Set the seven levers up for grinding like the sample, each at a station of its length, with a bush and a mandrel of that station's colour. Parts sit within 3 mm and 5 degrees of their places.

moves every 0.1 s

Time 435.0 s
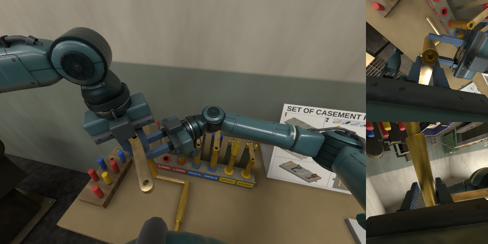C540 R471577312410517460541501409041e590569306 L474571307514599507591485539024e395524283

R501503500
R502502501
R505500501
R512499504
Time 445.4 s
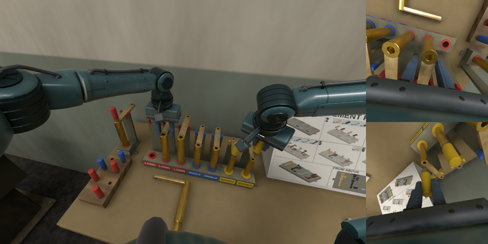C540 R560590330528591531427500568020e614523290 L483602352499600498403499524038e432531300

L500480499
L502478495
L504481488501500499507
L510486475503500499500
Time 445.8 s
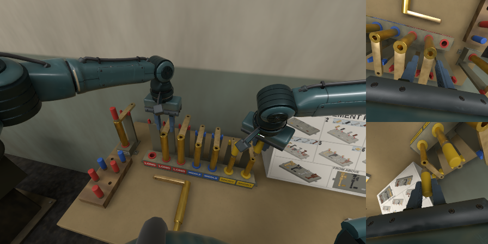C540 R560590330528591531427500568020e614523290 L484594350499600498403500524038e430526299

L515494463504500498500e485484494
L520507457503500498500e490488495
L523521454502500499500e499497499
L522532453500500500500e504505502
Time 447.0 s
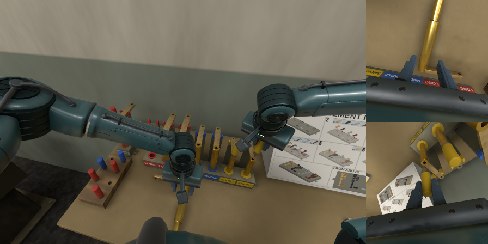C540 R560590330528591531427500568020e614523290 L500626309500600500403500524045e434535301

hold
hold
hold
R498502500 L500505498
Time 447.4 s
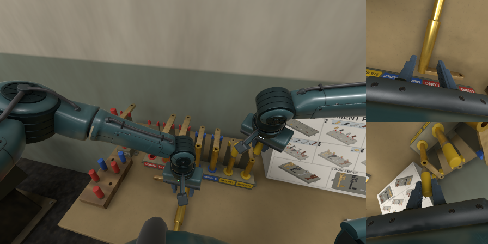C540 R560592330528591531427500568020e614523290 L500629310500600500403500524045e434537301

R497505499 L500511497
R498507499 L500518498500501500500
R500507500 L500521500
R501507501 L500521500
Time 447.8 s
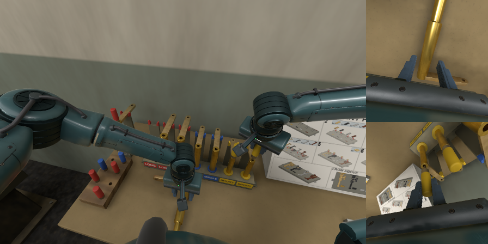C540 R560595330528591531427500568020e613524292 L500636309500600500403500524045e435542301

R502507502 L500520500
R502507501 L500517500
R500507499 L500512500500500500460
R499505499 L500507500500500500460
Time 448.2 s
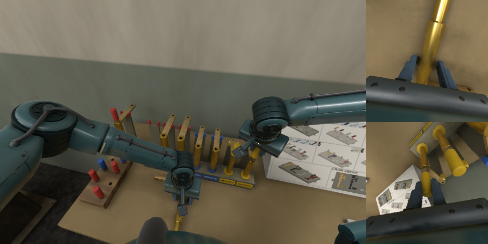C540 R560597330528591531427499568020e613526292 L500643309500600500403500524045e437547301

L500503500500500500460
hold
hold
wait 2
R500502500
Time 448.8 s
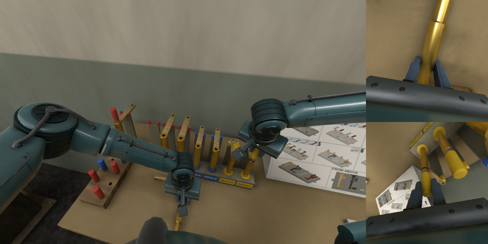C540 R560598330528591531427500568020e613526292 L500644309501600500403501524028e437548301

R500505500500500500515
R500505500
hold
hold
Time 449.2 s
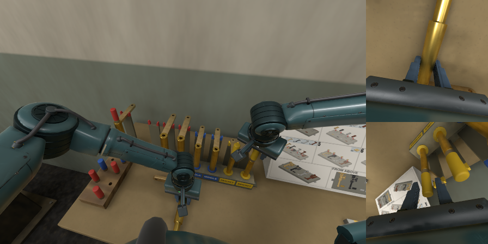C540 R560600330528591531427500568035e613526293 L500644309501600500403501524028e437548301

hold
L499496500e503493501
L499491500e501489501
L501479500502501499500e494486500
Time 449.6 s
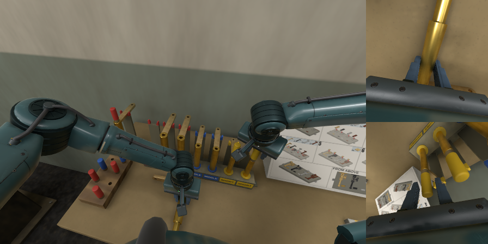C540 R560600330528591531427500568035e613527292 L499642308501600500403501524028e437546301

R500498499e501501500 L502468500505502497500e489478500
R500496499 L502463499512505493500
R500493499 L501466498518509488500
R500484500 L502472497520511486500
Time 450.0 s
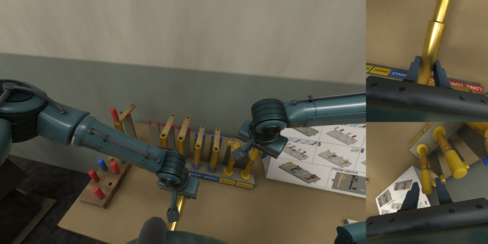C540 R560598330528591531427499568035e613527292 L500631309513598516406507533028e429536300

R499478499 L500480496520510487500
R497472499498497500500 L501483496521510488500
R492467498496492500505 L502483498521511488500
R479464495492484500500 L503482499521511488500
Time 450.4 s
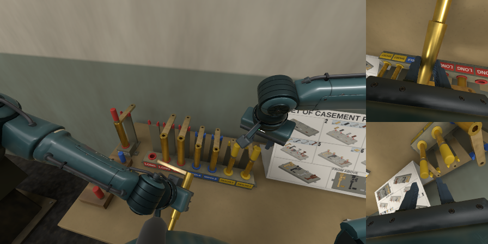C540 R557585329526592529421502562040e614523290 L501623307539582543416513552028e417539297

R464465492489477500500e482476511 L502480501522511488500
R453472491488474500500e473474518 L502477501523511487500
R447480491488472501500e468479522 L502475503523510486500
R445487492489471501500 L503473504522510485500
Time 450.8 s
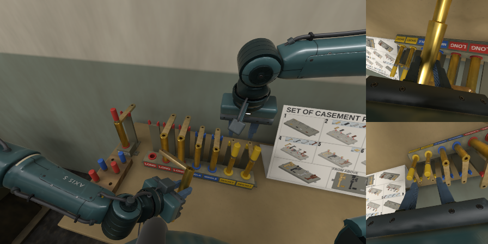C540 R537573326515597521404510524040e604513297 L502614308561555558427509568028e404549291

R444491494490471502500 L503470505522509485500e471522477
R443493495490471502500 L501468508522507484500e474522476
R444493495490470502500 L501466512521506484500e478522476
R448490495491469502500 L499466516519504485500e484518480
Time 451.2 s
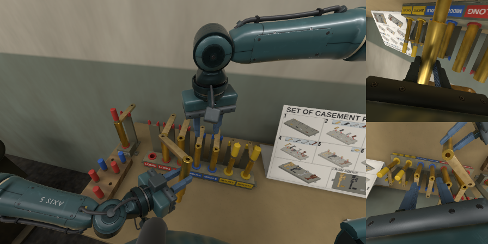C540 R515571324507599511402509485040e586510307 L503603312575524562435505576028e393560280

R454486496492470502500 L499467518517501487500e492514487
R464485496493472502500 L499474515513500491500e496508493
R473488496494475503500 L500481510508500495500
R484498498496483503500 L500489505
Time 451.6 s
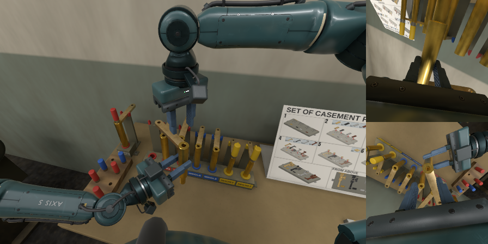C540 R498565322501600501418501442040e573511312 L502592318577502564436501577028e390563276

R494508499498491502500 L500494501503500500500
R499511499500496501500 L500497500502500500500
R501509499
R500505500500500500500
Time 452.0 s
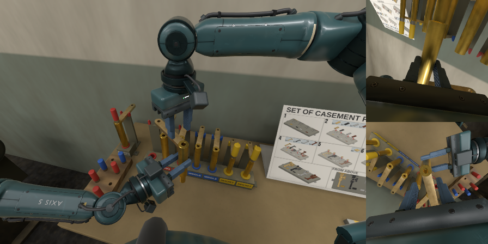C540 R497569321500600500422500438040e572513313 L502592319577501564436500577028e390563276

R500501500
hold
hold
R499507500499500500500
R498515500
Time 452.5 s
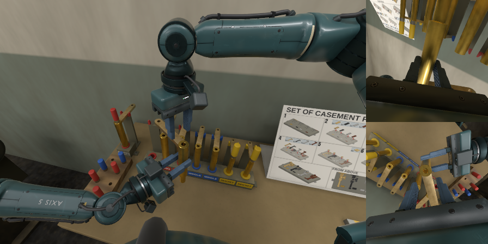C540 R497570322500600499422499438040e572514314 L502592319577501564436500577028e390563277

R498521500499499500500
R499523499
R500521499
R500515499500500500460e500504501
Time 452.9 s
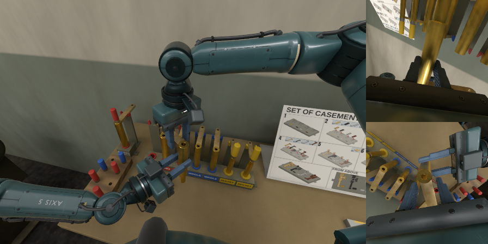C540 R496579322500600498422499437040e571519315 L502592319577501564436500577028e390563276

R500509499
hold
hold
hold
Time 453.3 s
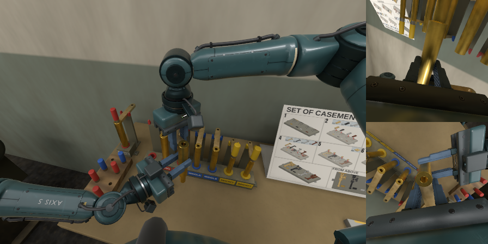C540 R496581322500600498422499437024e571519315 L502592319577501564436500577028e390563276

hold
hold
L500498499501500500515
hold
R500498500 L500503499500500500500
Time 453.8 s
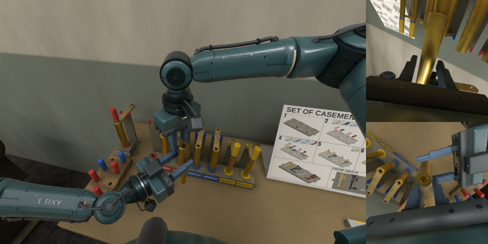C540 R496583322500600498422499437024e571520316 L502591319577501564436499577042e390563277

hold
L498502498
L496501496
L491501492
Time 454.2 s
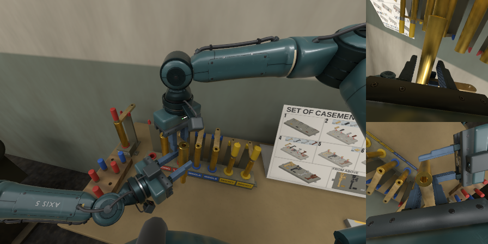C540 R496582322500600498422499437024e571520316 L501591318577500564436499577043e389563276

L485500487
R497495501500501500500 L480501483499500501500e483494482
R493493504500502500500 L478504480496500502500e481490480
R487491510500506501500 L480511481490498505494e483487484
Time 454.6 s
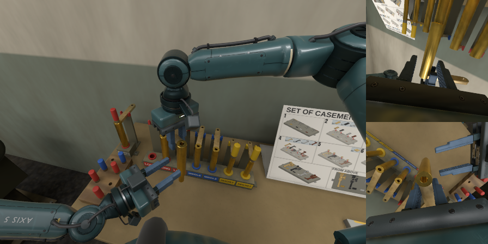C540 R494582323500600498421499439024e570519316 L492593310577505564436502577043e382561268

R479489516501511501500 L486521485484496509500e492485496
R472487522501516501500 L490527491479494511500e501481509
R469481526501521501500 L491530495477492512500
R470482529501524502500 L488529498476490513500e509482517
